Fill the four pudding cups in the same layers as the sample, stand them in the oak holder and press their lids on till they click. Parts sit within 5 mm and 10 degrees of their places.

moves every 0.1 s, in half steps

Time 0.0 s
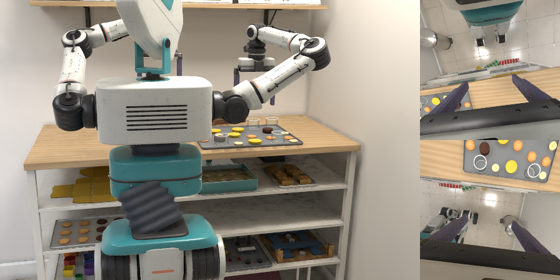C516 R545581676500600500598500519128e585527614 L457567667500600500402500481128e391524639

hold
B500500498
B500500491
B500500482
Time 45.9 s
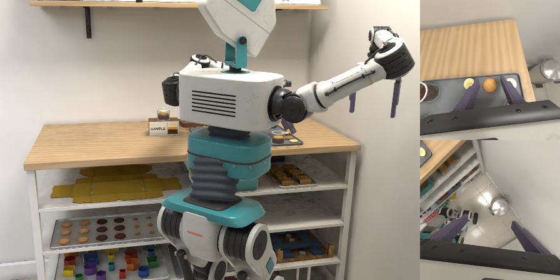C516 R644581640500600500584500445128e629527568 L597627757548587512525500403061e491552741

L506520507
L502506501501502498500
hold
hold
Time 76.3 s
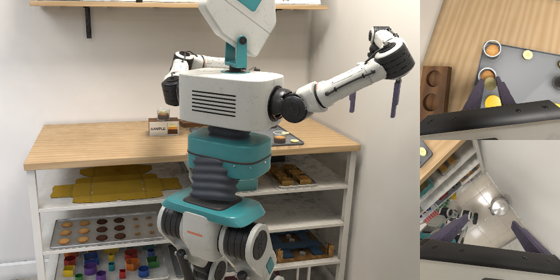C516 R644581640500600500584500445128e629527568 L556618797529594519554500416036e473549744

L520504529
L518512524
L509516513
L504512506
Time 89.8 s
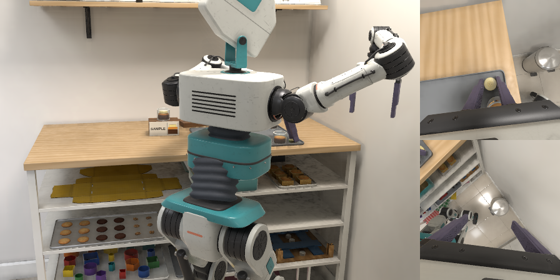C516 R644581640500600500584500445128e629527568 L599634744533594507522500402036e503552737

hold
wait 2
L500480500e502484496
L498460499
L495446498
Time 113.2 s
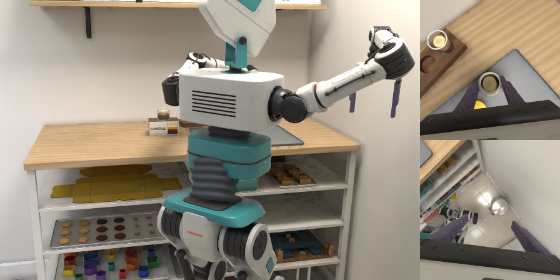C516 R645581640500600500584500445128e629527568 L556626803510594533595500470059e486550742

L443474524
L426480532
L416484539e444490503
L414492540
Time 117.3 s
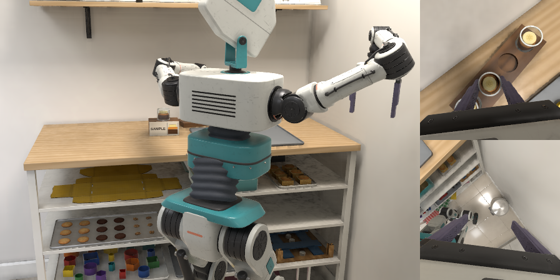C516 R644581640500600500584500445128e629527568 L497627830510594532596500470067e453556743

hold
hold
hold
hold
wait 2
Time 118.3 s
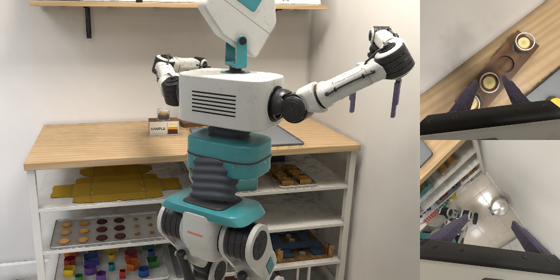C516 R644581640500600500584500445128e629527568 L497619829510594533596500471071e453553742

L507480457502490501500
L513494433503488499500
L519500416503484499500
L520502404503482499500
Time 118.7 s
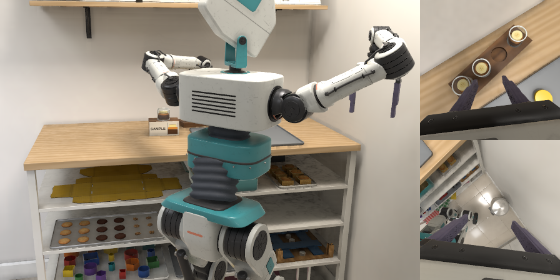C516 R644581640500600500584500445128e629527568 L500617813507593536598500481071e442548738

L522502400503482499500
L520502399503480499500e467506485
L520500399503480499500
L519502401502482501500
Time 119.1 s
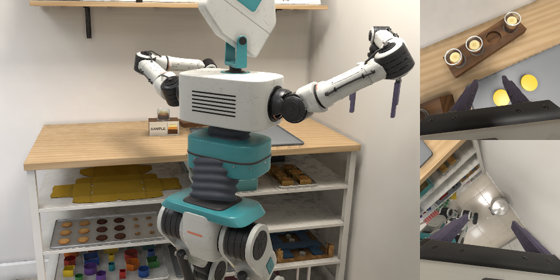C516 R644581640500600500584500445128e629527568 L504617791502591541600499496071e434549734

L521500402504482502500
L522500400504480502500
L522502400502480501500
L522502400502480501500
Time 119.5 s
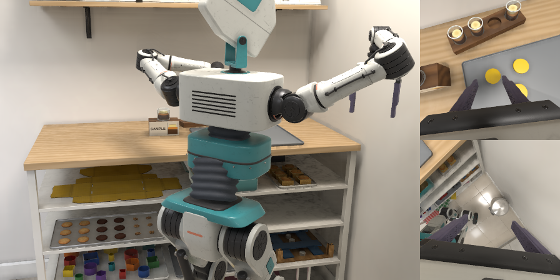C516 R644581640500600500584500445128e629527568 L509617769496590544599499511071e436546734

L520502399502480501500e547470513
L520502399501482503500e562464513
L520504399503482503500
L522502400504480502500
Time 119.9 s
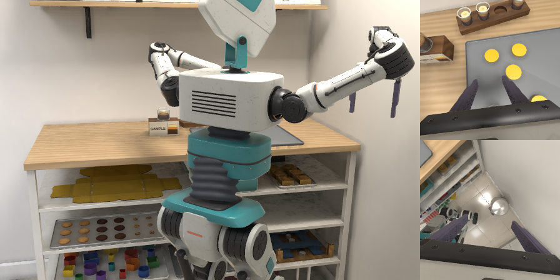C516 R644581640500600500584500445128e629527568 L513617747489588546597499525071e449540737

L522502400502480501500e601460504
L521504402501482503500e609456497
L519506416501484503500
L513506438501488503500
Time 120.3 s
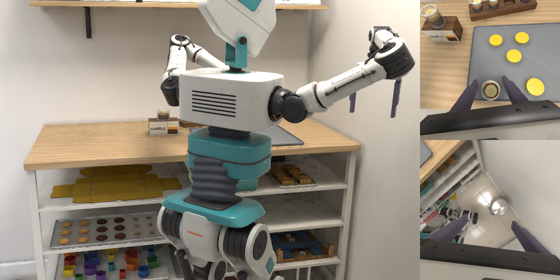C516 R645581640500600500584500445128e629527568 L517618727482586547593499537071e471531737

L507504466499494502500
hold
hold
hold
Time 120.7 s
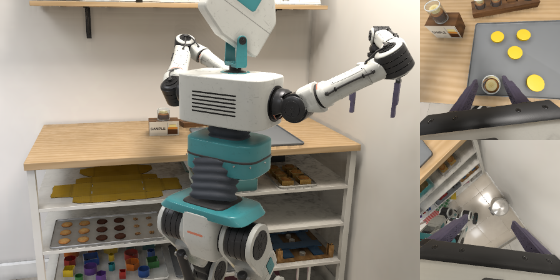C516 R644581640500600500584500445128e629527568 L517618725481586546592500538071e476531737

L501516498
L503532499
L503538499
L501536498
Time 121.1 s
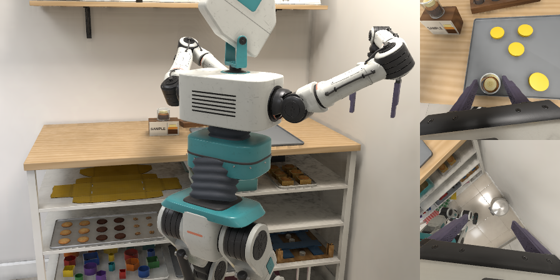C516 R644581640500600500584500445128e629527568 L518625725481587546592500538071e479534738

L500530500
L500522500
L500514500
L500506500
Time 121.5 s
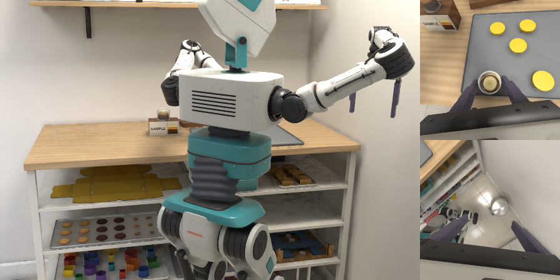C516 R644581640500600500584500445128e629527568 L518629725481587546592500538071e481537739

L500502500
hold
L500500500500498500480
hold
hold
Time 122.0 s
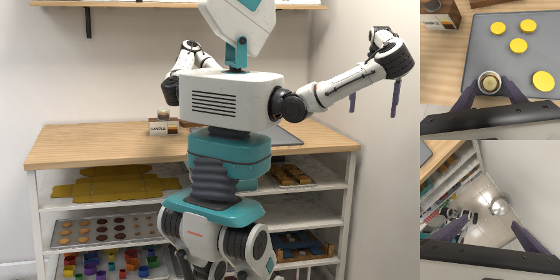C516 R644581640500600500584500445128e629527568 L518629725480587546592500539060e481537739

hold
hold
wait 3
L499486511
L500474524498502499500
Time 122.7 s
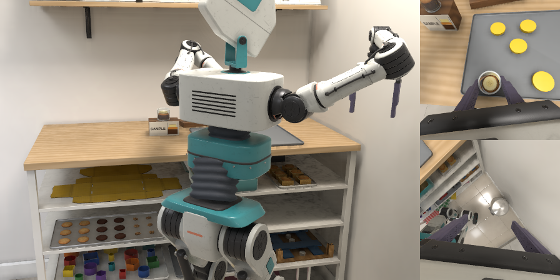C516 R645581640500600500584500445128e629527568 L518628725480587546592500539059e480537739

L499474550e446486497
L498480576500504500500
L497482593502506501500
L497486602503504499500
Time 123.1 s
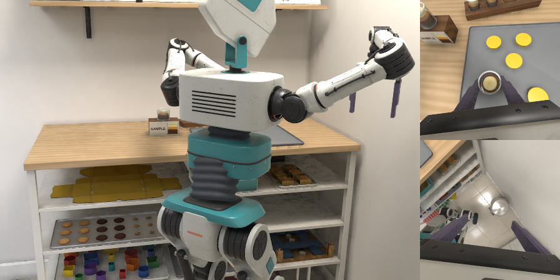C516 R644581640500600500584500445128e629527568 L517624741482587546593501536059e467536739

L497488607503504499500
L497490607502506501500e461510498
L498492605e472508498
L497492607503504499500e476510500
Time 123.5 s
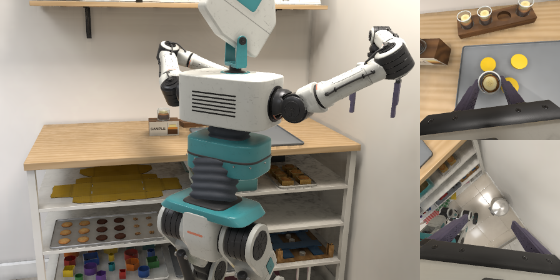C516 R644581640500600500584500445128e629527568 L517621764483587546594501534059e457539739

L497494607503506499500e484512501
L498496605501506498500e492512503
L498496605501506498500e502514505
L500496606503506499500e510512507
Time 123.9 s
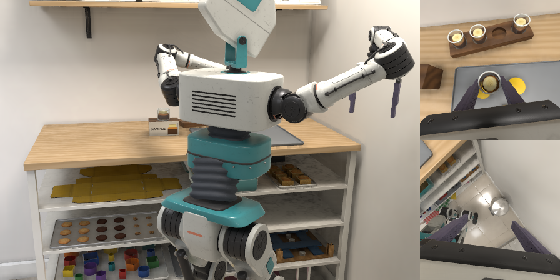C516 R644581640500600500584500445128e629527568 L516620788485587546595500530059e455541740

L500496606503506499500
L500496606503506499500
L500498606
L501498604503504499500
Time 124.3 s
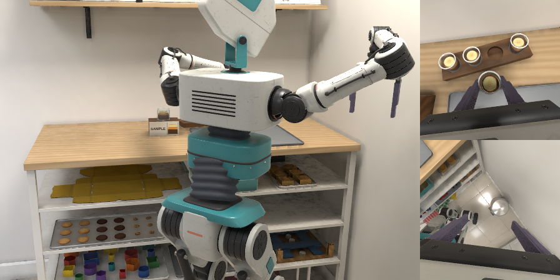C516 R644581640500600500584500445128e629527568 L515620811487587547596500527059e461545742

L502498587503506499500
L504498563
L504500535
hold
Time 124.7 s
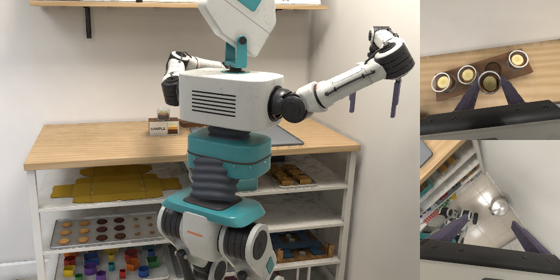C516 R644581640500600500584500445128e629527568 L515620826488587548597500525059e468549744

hold
L503498499
L503498503
L503500523500502500500
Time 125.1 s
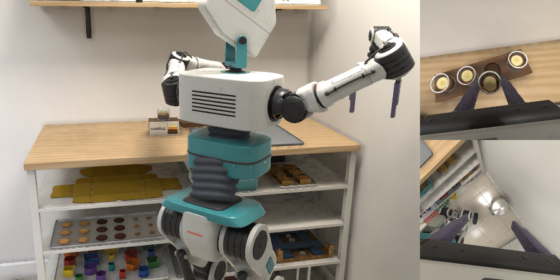C516 R644581640500600500584500445128e629527568 L515620826488587548597500524059e468549744

L502502545
L500508553500502500500
L500512548502504501500
L500516533
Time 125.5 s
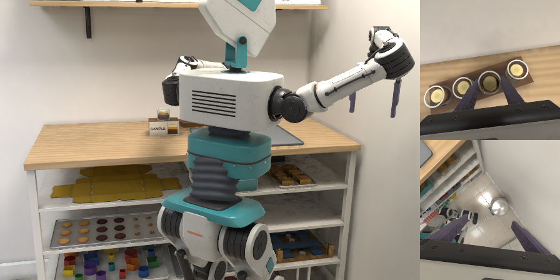C516 R644581640500600500584500445128e629527568 L516622836489587548597500522059e478555744

L500520515
L500516504
L499508502
hold
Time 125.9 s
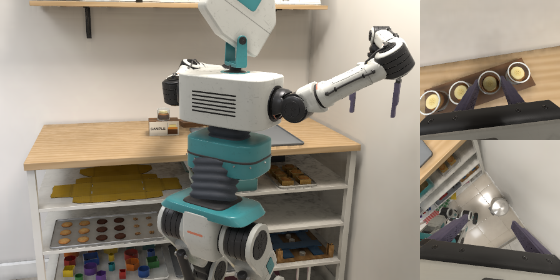C516 R644581640500600500584500445128e629527568 L516624838489587549598500522059e479557745

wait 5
L500506500
hold
L498506499
L496506498
L497506501
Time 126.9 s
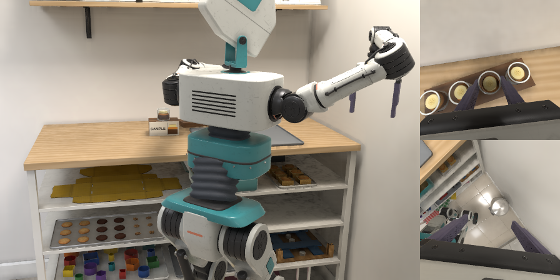C516 R644581640500600500584500445128e629527568 L516624838490587549598499522059e479557745

L497506503
L499506502
hold
L499500502
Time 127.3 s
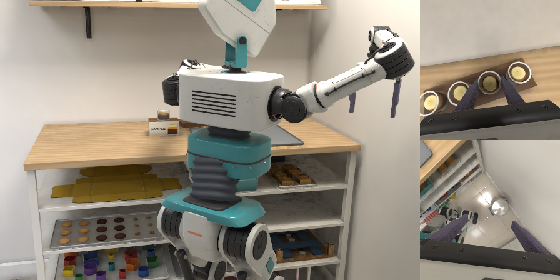C516 R644581641500600500584500445128e629527568 L515625839489587549598500522059e480558745

L497500501
L500502500
L500504500502500501500
L500504500
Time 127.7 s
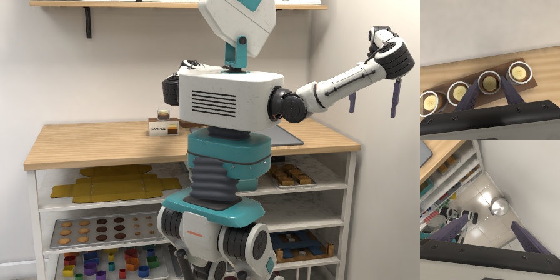C516 R644581640500600500584500445128e629527568 L515626839489586549598500522059e480558745

L500502500502498501500
L500502500
L500504500502500501500
L500504500
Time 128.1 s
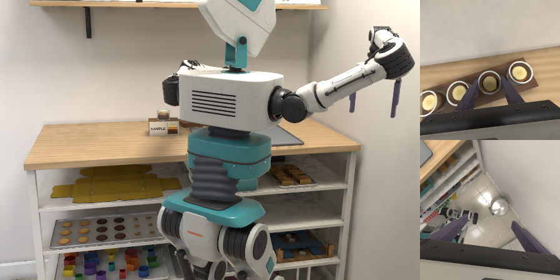C516 R644581640500600500584500445128e629527568 L515627839488586550597501523059e480558745

L498504499502500501500
L498504499
L497506501
L499508502502498501500
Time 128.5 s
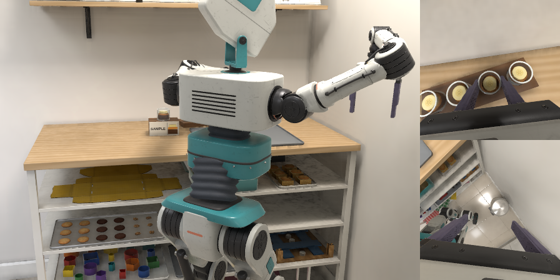C516 R644581640500600500584500445128e629527568 L515627839488585551597500523059e479558745

hold
hold
L499508502
L497506501499500502500
hold
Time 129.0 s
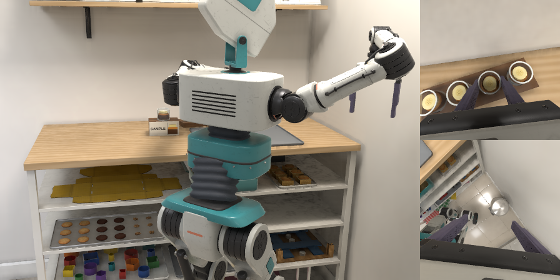C516 R644581640500600500584500445128e629527568 L515627839487585551597501523059e479558745

L500502500500500500500
hold
hold
hold
hold
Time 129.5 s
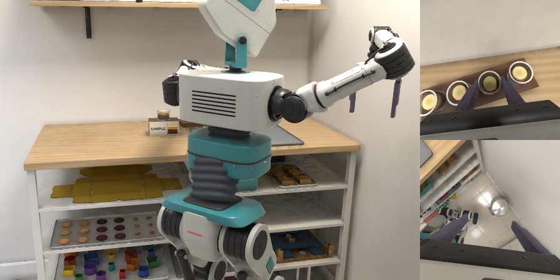C516 R644581640500600500584500445128e629527568 L515627839487585551597501523059e479558745

L499502502496502498514
L499504502495502498512
L500504500496502498500
hold
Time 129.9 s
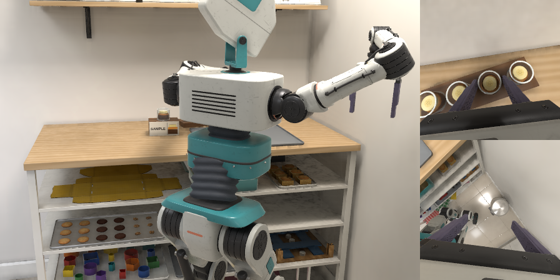C516 R644581640500600500584500445128e629527568 L515627839489587549598500522073e480559745

hold
hold
hold
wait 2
L501474498
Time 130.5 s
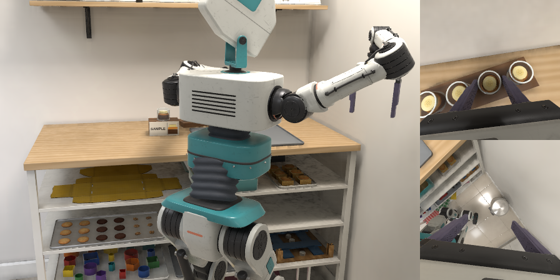C516 R644581640500600500584500445128e629527568 L515627839489587549598500522071e480559745

L500448496
L498438481498500499500
L497448468
L497468454496500500500
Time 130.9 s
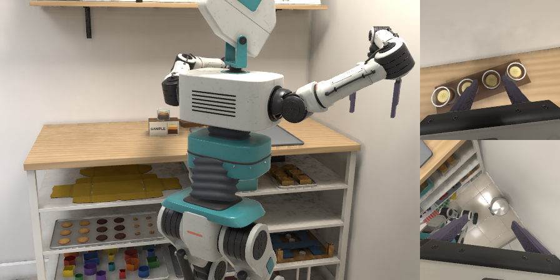C516 R644581640500600500584500445128e629527568 L515615834489587548598500522071e475552744

L495486438494500499500
L493498420492500498500
L492504402490498498500
L490510392490498498500
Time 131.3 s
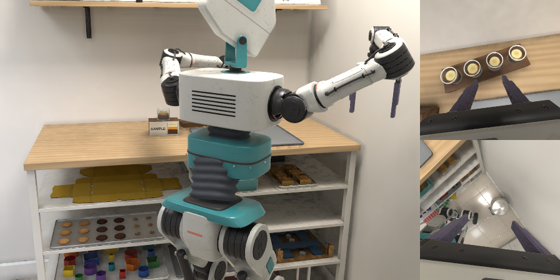C516 R644581640500600500584500445128e629527568 L513614815490589544597500522071e461546742

L491516390490500498500e441486484
L491522390487500499500
L492528393487500499500
L492536402487500499500
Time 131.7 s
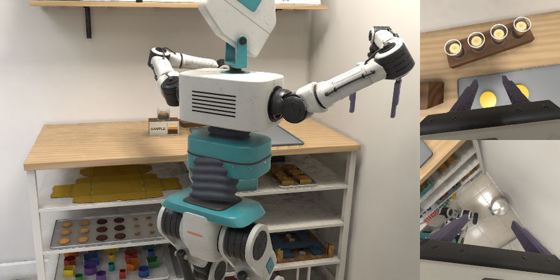C516 R644581640500600500584500445128e629527568 L511619791492592538598500522071e448545739

L493542413489500499500
L496544437
L496540461494498499500
L499526482
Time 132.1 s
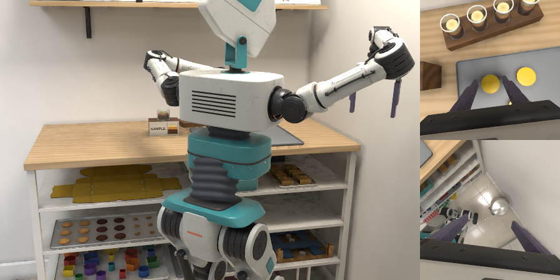C516 R644581640500600500584500445128e629527568 L510628780492594534597500523071e444548738

L500508496498500499500
hold
L500500500
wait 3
L501500503
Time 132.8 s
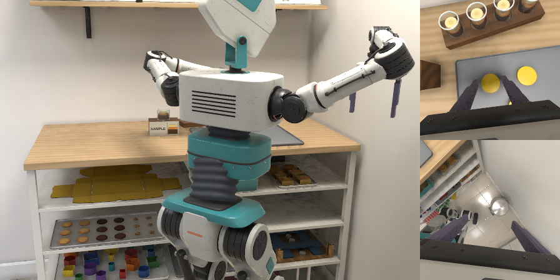C516 R644581640500600500584500445128e629527568 L510628779493594534597500522071e444548738

hold
hold
hold
L498510499
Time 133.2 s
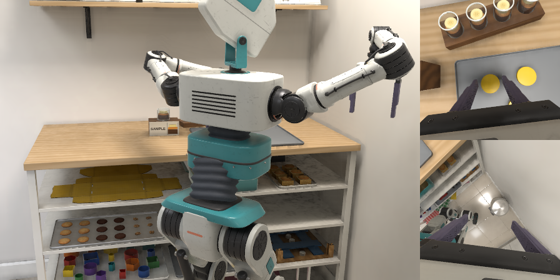C516 R644581640500600500584500445128e629527568 L510628780493594534597500522071e444548738

L498520499
L500522500
L500516500e505500502
L500510500e502498501
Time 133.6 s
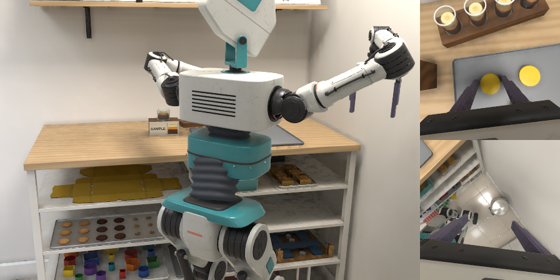C516 R644581640500600500584500445128e629527568 L510632780492594533597500522071e445549739

L500506500e502500501
Le502502501
hold
L500500500500500500481
hold
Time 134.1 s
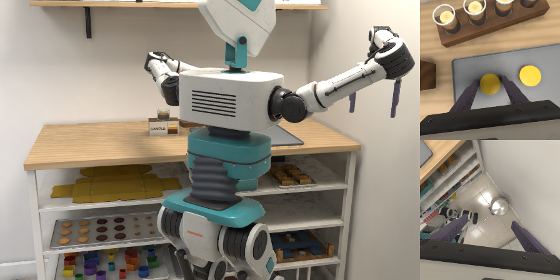C516 R644581640500600500584500445128e629527568 L510633780492594534597500522071e445549739

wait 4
L500500500500500500493
hold
hold
L499480502
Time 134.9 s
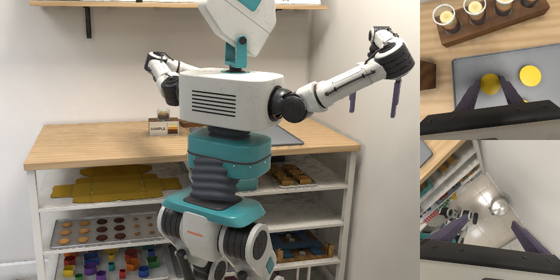C516 R644581640500600500584500445128e629527568 L510633780492594533597500522058e445549739

L495458506
L485448519
L473450534
L462452551
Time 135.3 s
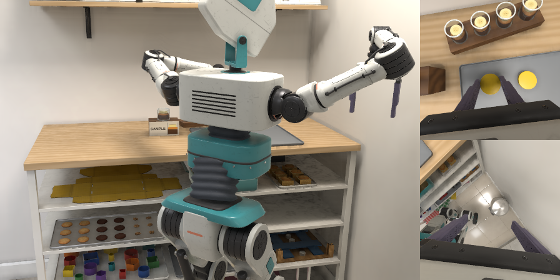C516 R644581640500600500584500445128e629527568 L507623784493594533598500522058e442547737

L449458563e477494487
L443468571e481496489
L440476574
L439484576
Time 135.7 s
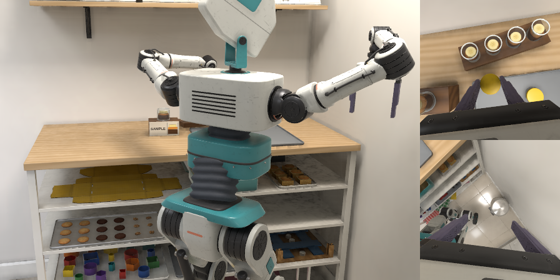C516 R644581640500600500584500445128e629527568 L495615799493594533597500522058e437547735

L440492574
L449498563
L463500547
L480502524
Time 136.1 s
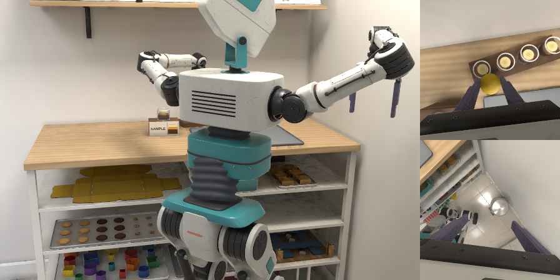C516 R644581640500600500584500445128e629527568 L484614813493594533597500522058e437549736

L494500508
hold
hold
L485502518
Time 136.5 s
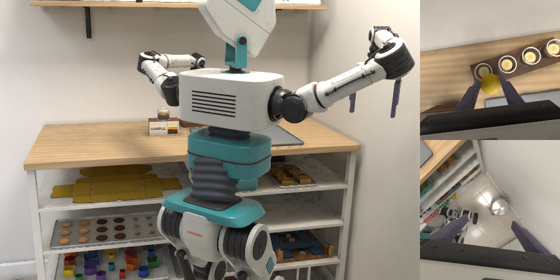C516 R644581640500600500584500445128e629527568 L483615814492594533597500522058e437549736

L473504534
L469508539
L473514536
L484520521
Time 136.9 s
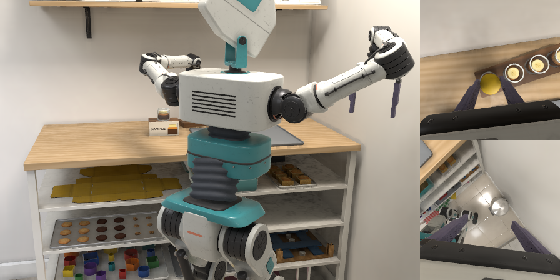C516 R644581640500600500584500445128e629527568 L477616821492594533597500522058e440551737

L494524508e500502500
L497520501
L500512500
L500514500
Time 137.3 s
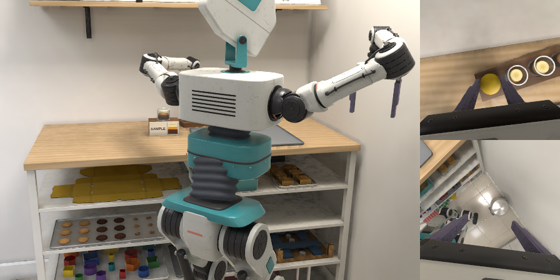C516 R644581640500600500584500445128e629527568 L476620822492594534597500522058e440551737

L500516500
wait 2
L500510500
L498504499
L500502500
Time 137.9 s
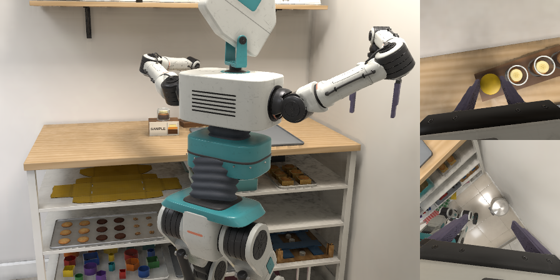C516 R644581640500600500584500445128e629527568 L476620822492594533597500522058e440551737

hold
hold
L500502500500500500514
L500502500500500500513
hold
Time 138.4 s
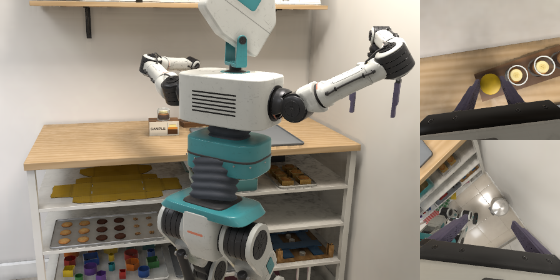C516 R644581640500600500584500445128e629527568 L476620822492594534597500522058e440551737

hold
hold
hold
L502492496
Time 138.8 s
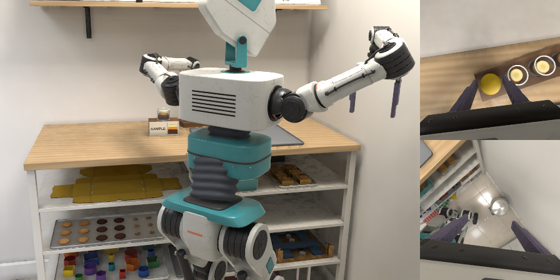C516 R644581640500600500584500445128e629527568 L476620822492594533597500522071e440551737

L506478492500502500500
L521470479502504501500
L538476460504504500500
L552486444506506501500
